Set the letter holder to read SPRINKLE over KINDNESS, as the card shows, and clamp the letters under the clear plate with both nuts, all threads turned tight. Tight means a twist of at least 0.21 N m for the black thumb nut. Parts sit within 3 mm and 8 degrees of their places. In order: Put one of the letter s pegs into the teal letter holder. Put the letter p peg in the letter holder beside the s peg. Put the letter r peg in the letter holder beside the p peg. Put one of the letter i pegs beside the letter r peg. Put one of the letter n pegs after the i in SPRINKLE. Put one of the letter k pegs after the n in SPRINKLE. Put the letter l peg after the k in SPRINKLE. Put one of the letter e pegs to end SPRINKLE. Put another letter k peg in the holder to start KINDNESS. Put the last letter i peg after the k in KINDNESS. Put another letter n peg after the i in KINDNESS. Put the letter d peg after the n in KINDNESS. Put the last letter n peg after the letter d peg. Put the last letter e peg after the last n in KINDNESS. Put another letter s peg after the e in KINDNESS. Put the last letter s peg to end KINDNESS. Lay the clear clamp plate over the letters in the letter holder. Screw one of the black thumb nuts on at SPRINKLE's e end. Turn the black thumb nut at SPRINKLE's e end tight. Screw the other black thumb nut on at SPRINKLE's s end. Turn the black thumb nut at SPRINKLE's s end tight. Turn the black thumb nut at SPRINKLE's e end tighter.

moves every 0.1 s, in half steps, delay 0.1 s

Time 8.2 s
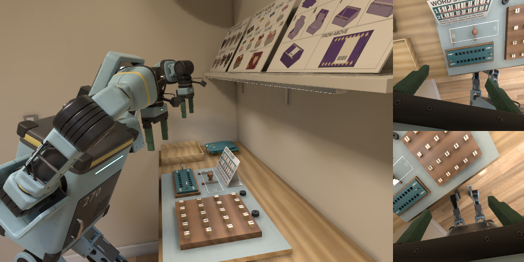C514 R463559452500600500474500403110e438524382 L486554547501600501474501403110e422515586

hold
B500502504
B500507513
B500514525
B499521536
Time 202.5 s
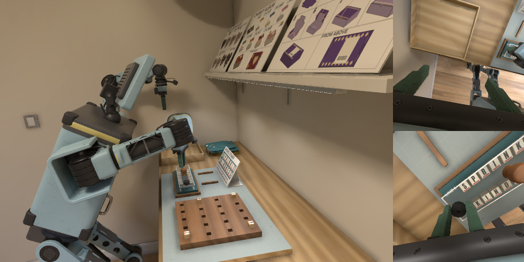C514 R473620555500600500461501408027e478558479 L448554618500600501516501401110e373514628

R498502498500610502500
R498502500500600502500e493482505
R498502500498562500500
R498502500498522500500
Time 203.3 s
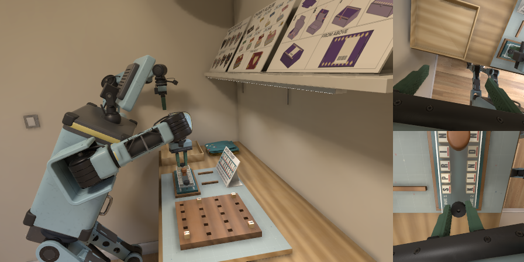C514 R473620555500600500407500464027e477552480 L448554618500600501516501401110e373515628

hold
R500500500
R500500500500492500500
R500500500500454500500
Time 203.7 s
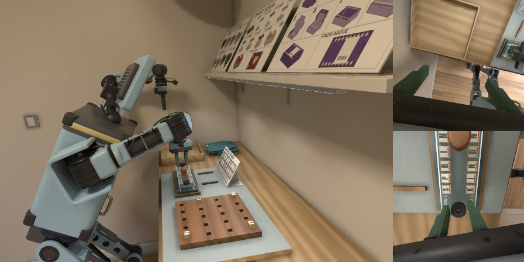C514 R473620555500600500408500462034e477552480 L448554618500600501516501401110e373515628

R500500500500414500500
R500500500500396500500
R500500500500390500500e504514499
R500500500500390500500
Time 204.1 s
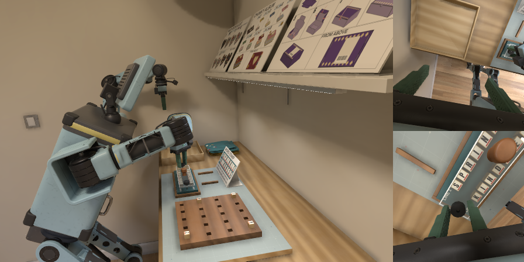C514 R473621555500600500457500410034e478557479 L448554618500600501516501401110e373515628

R500500502500390500500
R500502500500392500500e504516501
R500500500500392500500
R500500500500390500500e504512501
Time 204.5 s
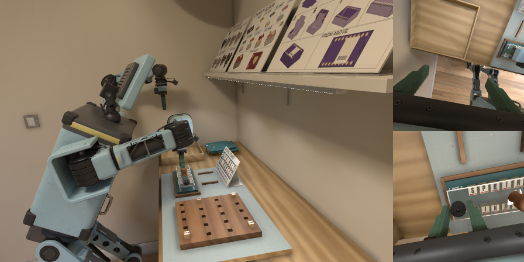C514 R473620555500600500538500408034e479560479 L448554618500600501516501401110e373514628

R500502500500390500500
R500498500500392500500e502510500
R500498500500392500500
R500500500500390500500e500504502
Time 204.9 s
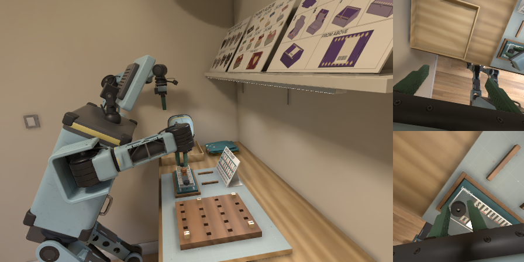C514 R473620555500600500594500466034e479563479 L448554618500600501516501401110e373515628

R500500500500390500500
R500500500500392500500
R500502500500392500500
R500500500500392500500e500504498
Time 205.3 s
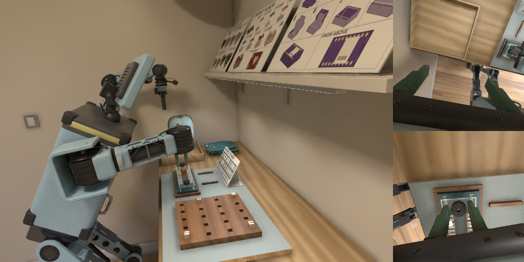C514 R473620555500600500588500547034e480565479 L448554618500600501516501401110e373514629

R500500500502390500500 Le500504498
R500500500502390500500
R500500500500392500500e500504500
R500498500500392498500
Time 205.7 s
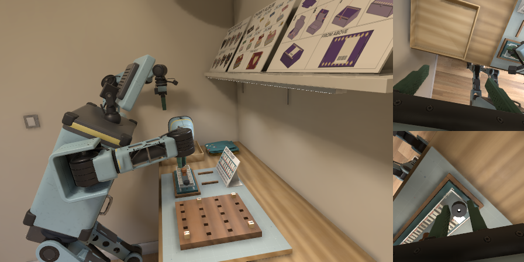C514 R473620555500600500525500597034e480566479 L448554618500600501516501401110e373514628

R500500500500390500500
R500502500500390500500
R500500502502390500500e500500500
R500500500500392500500
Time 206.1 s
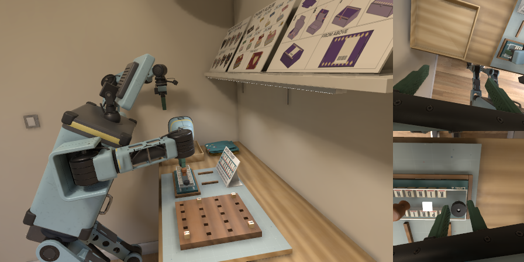C514 R473621555500600500454500589034e480568479 L448554618500600501516501401110e373514628

R500500500500392500500
R498500500502390500500
R500500500502398500500
R500500500500438500500e500496500
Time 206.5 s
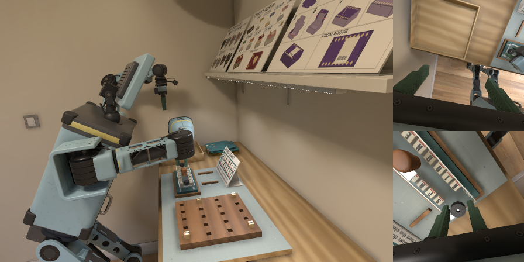C514 R473621555500600500402500518034e480570479 L448554618500600501516501401110e373514629

R500500500
R500500500500498500500
R500500500500500500488
hold
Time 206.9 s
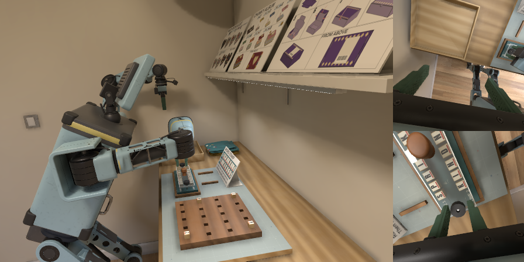C514 R473621555500600500400500508026e480569479 L448554618500600501516501401110e373514628

R500500500
hold
R500500500500508500500
R500500500500546500500
R500500500500588500500
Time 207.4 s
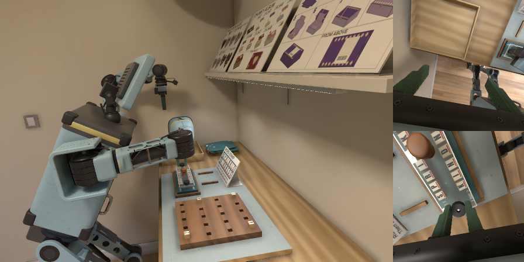C514 R473621555500600500401500515025e480569479 L448554618500600501516501401110e373514628

R500500500500606500500e500492500
R500500500500608500500
R500500500500608500500
R500500500500610500500e500496500
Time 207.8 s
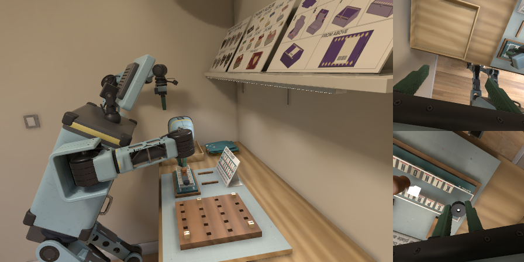C514 R473621555500600500442500581025e480568479 L448554618500600501516501401110e373514628

R500500500498610500500
R500500500498608500500e498490500
R500500498500608500500
R500500498500610500500
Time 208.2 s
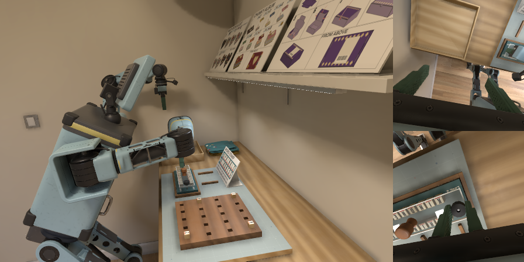C514 R473621555500600500520500598025e480566479 L448554618500600501516501401110e373514628

R500500498500610502500e500492498
R500500498500610502500
R500500498498610500500
R500500498498608502500e498488500
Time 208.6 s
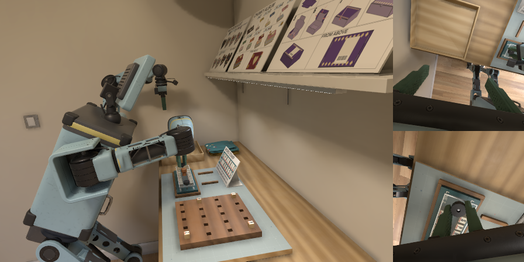C514 R473621555500600501587499550025e480565479 L448554618500600501516501401110e373515628

R500500498498608502500
R500500498498610500500
R500500498500610500500e500486500
R500500498500610500500
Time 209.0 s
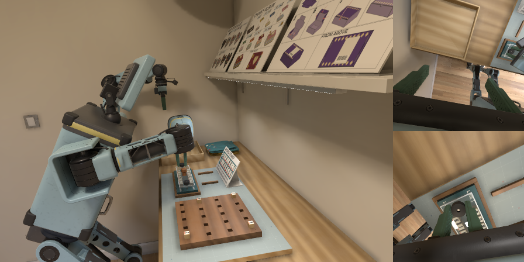C514 R473621555500600500598500480025e480564479 L448554618500600501516501401110e373514628

R500500498498608500500
R500500498498608502500e498490502
R500500498500610500500
R500500498500610500500e498486500
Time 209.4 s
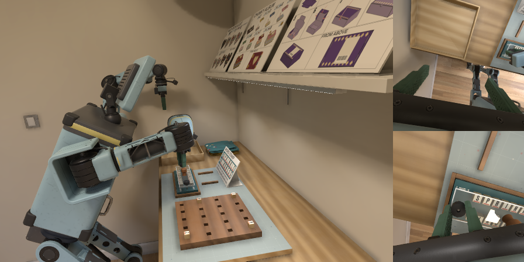C514 R473621555500600500542500409025e479560479 L448554618500600501516501401110e373514628

R500500498500610500500
R500500498500608500500e496482501
R500502498498608500500
R500502498498610500500e494480501
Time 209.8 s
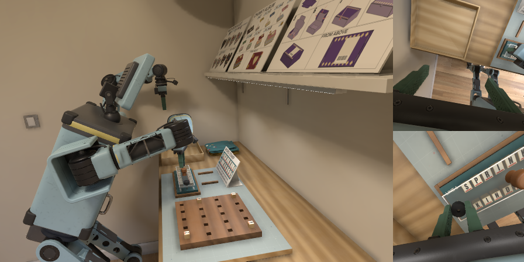C514 R473621555500600500461500408025e478557479 L448554618500600501516501401110e373514628

R500502498500610500500
R500502498500602500500
R500502498500562500500
R500502498500522502500
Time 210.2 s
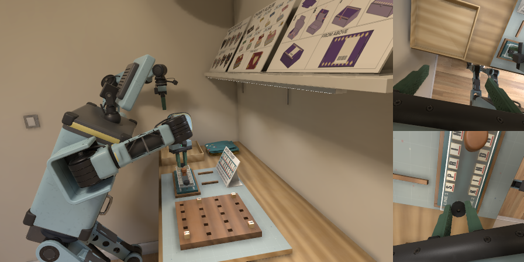C514 R473621555500600500408501460025e477554479 L448554618500600501516501401110e373514628

hold
hold
R500500498498498500510
R500500498498498500509
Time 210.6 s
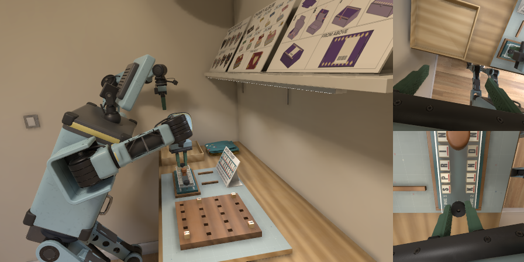C514 R473621555500600500407500465027e477554479 L448554618500600501516501401110e373514628

hold
hold
R500500502500474500500
R500500502502430500500e502506500
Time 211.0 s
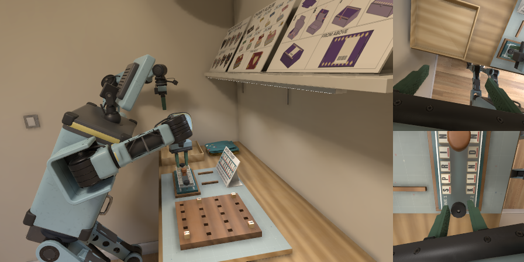C514 R473621555500600500410500457034e477555480 L448554618500600501516501401110e373514628

R500500500502402500500
R500500500500394500500
R500500500500390500500e504516499
R498500500500390500500
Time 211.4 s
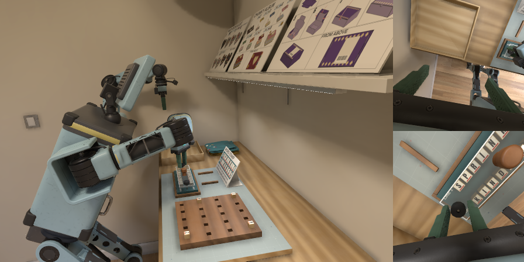C514 R473621555500600500467500406034e478558479 L448554618500600501516501401110e373515628

R500500500500392500500
R500500500500392500500e502510502
R500500500500390500500
R500500500500390500500
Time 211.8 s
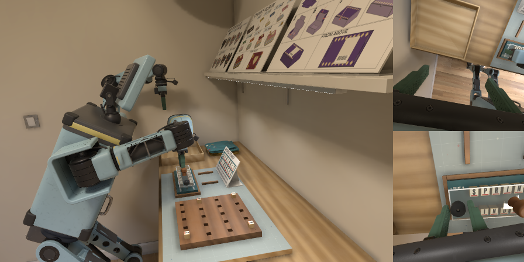C514 R473621555500600500548500412034e479561479 L448554618500600501516501401110e373514628

R500502500500392500500e502512500
R500500500500390500500
R500500500500390500500
R500500500500392500500e500506500
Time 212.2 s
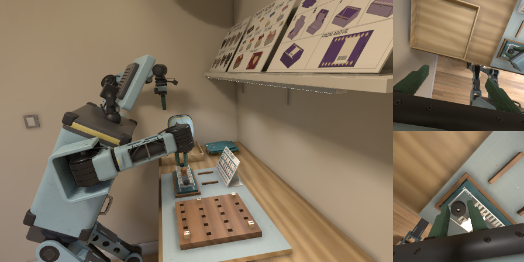C514 R473621555500600500597500476034e480564479 L448554618500600501516501401110e373514628

R500500500500392500500 Le500500500
R500500500500390500500e500504500
R500502500500390500500 Le502506500
R502496502502392500500
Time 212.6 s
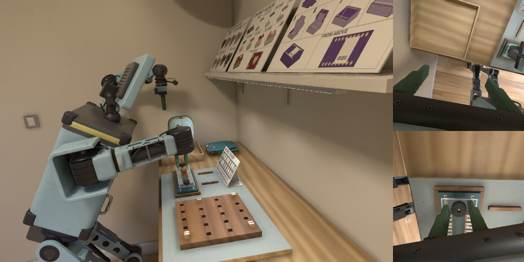C514 R473620555500600500583500556034e480565479 L448554618500600501516501401110e373514628

R498504500500392500500e503512496
R500498500502390498500
R500500498500390500500e500500498
R500500500500392500500
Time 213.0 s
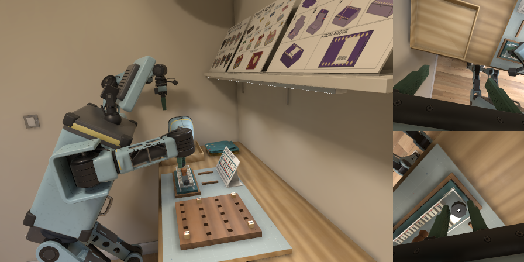C514 R473621555500600500525500597034e480567479 L448554618500600501516501401110e374515628

R500500502500392500500
R500502500500390500500
R500500500502390500500e500500498
R500500500502392500500
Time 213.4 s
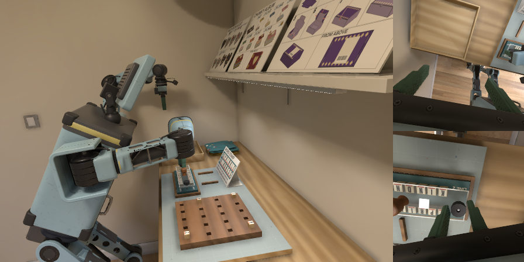C514 R473621555500600500437500577034e480568479 L448554618500600501516501401110e373514629

R500500500500392500500
R500502500500390500500
R500500500500416500500
R500500500500460500500
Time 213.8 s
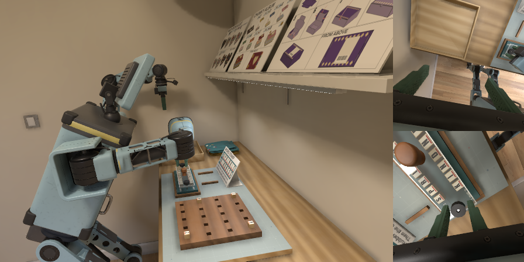C514 R473621555500600500401500513034e480570479 L448554618500600501516501401110e373514629

R500498500
hold
R500500500500502500488
hold
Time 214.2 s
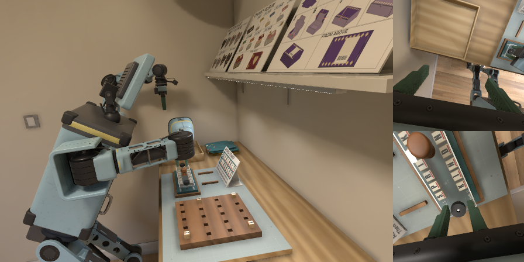C514 R473621555500600500400500509028e480570479 L448554618500600501516501401110e373514629

R500500500
hold
R500500500500524500494e500490498
R500500500500568500500
R500500500500598500500
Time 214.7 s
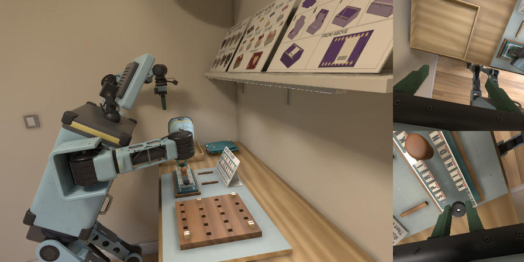C514 R473621555500600500403500523027e480569479 L448554618500600501516501401110e373514629

R500500500500608500500e500492498
R500500500500610500500
R500500500500610500500
R500500500500610500500
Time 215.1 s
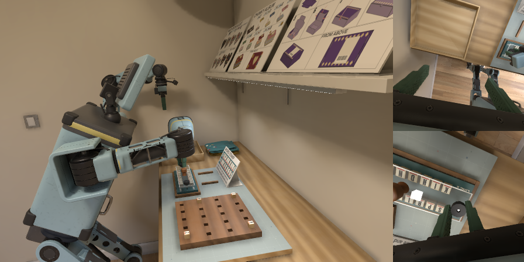C514 R473621555500600500442500581027e480568479 L448554618500600501516501401110e373514629

R500500500498608500500e498490500
R500500498498608500500
R500500498498610500500
R500500498498610500500e500494498
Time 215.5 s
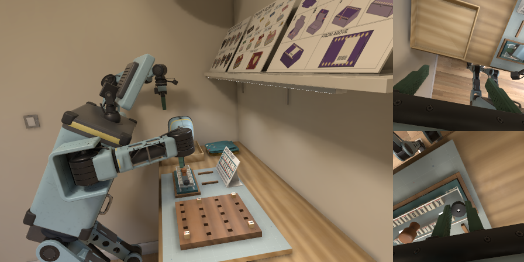C514 R473621555500600500531500595027e480567479 L448554618500600501516501401110e373514629

R500500498498610500500
R500500498498610502500e498488502
R500500498500608502500
R500500498500608502500
